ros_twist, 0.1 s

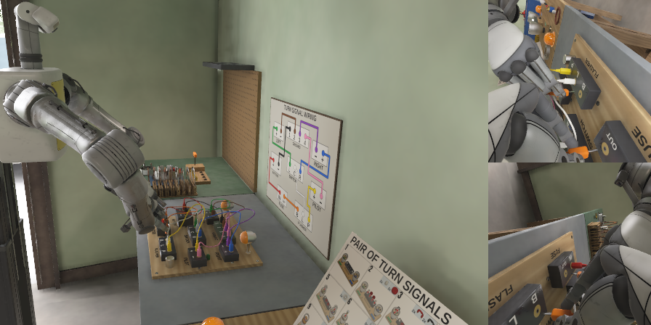R 446 -146 86, 65 16 -74, -25 97 0, 1, tips 16 38 134, 18 61 136, 7 49 67, -11 46 60. L 450 -36 88, 67 8 -74, -12 99 0, 1, tips 16 -38 134, 17 -61 136, 7 -49 67, -11 -47 60. Base. Camera 347 -1417 680, 28 92 -27, 96 -28 3

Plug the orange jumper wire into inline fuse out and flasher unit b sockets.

right_twist: {linear: {x: 0.000, y: 0.000, z: 0.000}, angular: {x: 0.00, y: 0.00, z: 0.00}}
right_gripper: {position: 0.000}
right_thumb: {thumb_x: 0.000, thumb_y: 0.000, thumb_z: 0.000}
right_index: {index_x: 0.000, index_y: 0.000, index_z: 0.000}
right_middle: {middle_x: 0.000, middle_y: 0.000, middle_z: 0.000}
right_ring: {ring_x: 0.000, ring_y: 0.000, ring_z: 0.000}
left_twist: {linear: {x: 0.000, y: 0.000, z: 0.000}, angular: {x: 0.00, y: 0.00, z: 0.00}}
left_gripper: {position: 0.000}
left_thumb: {thumb_x: 0.000, thumb_y: 0.000, thumb_z: 0.000}
left_index: {index_x: 0.000, index_y: 0.000, index_z: 0.000}
left_middle: {middle_x: 0.000, middle_y: 0.000, middle_z: 0.000}
left_ring: {ring_x: 0.000, ring_y: 0.000, ring_z: 0.000}
cmd_vel: {linear: {x: 0.000, y: 0.000}, angular: {z: 0.00}}
